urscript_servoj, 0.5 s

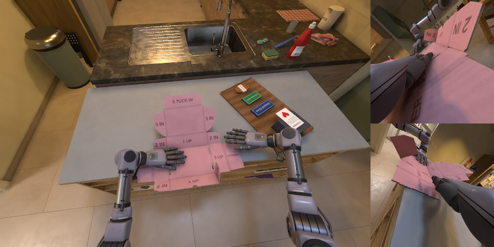R joints 24 25 75 77 -88 -77, 538 -293 825, 10 30 -95, 25 91 32, 30, tips 55 104 74, 30 143 97, 5 154 102, -20 145 97, -44 123 85. L joints 8 0 96 57 -89 -76, 457 91 791, 10 -35 -93, -11 92 -36, 31, tips 55 -104 75, 30 -145 95, 5 -155 100, -20 -144 97, -44 -119 89. Torso joints 451. Base. Head 0 58. Camera 230 0 1550, 53 0 -85, 0 -100 0
servoj([0.4134, 0.4338, 1.3090, 1.3513, -1.5279, -1.3518]) # right
rq_move(177) # right
set_thumb([0.055, 0.104, 0.074]) # right
set_index([0.030, 0.143, 0.097]) # right
set_middle([0.005, 0.154, 0.102]) # right
set_ring([-0.020, 0.145, 0.097]) # right
set_little([-0.044, 0.123, 0.085]) # right
servoj([0.1440, 0.0067, 1.6796, 1.0034, -1.5613, -1.3281]) # left
rq_move(172) # left
set_thumb([0.055, -0.104, 0.075]) # left
set_index([0.030, -0.145, 0.095]) # left
set_middle([0.005, -0.155, 0.100]) # left
set_ring([-0.020, -0.144, 0.097]) # left
set_little([-0.044, -0.119, 0.089]) # left
set_torso([0.451])
set_base([0.000, 0.000, 0.0000])
set_head([0.0001, 1.0129])

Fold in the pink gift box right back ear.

servoj([0.4287, 0.4270, 1.2740, 1.3467, -1.5072, -1.4287]) # right
set_little([-0.044, 0.124, 0.084]) # right
servoj([0.1432, -0.0122, 1.6662, 0.9314, -1.5916, -1.3296]) # left
rq_move(213) # left
set_thumb([0.056, -0.103, 0.075]) # left
set_index([0.030, -0.137, 0.104]) # left
set_middle([0.005, -0.148, 0.108]) # left
set_ring([-0.019, -0.142, 0.101]) # left
set_little([-0.042, -0.114, 0.094]) # left
set_torso([0.450])
set_base([0.000, 0.000, 0.0001])
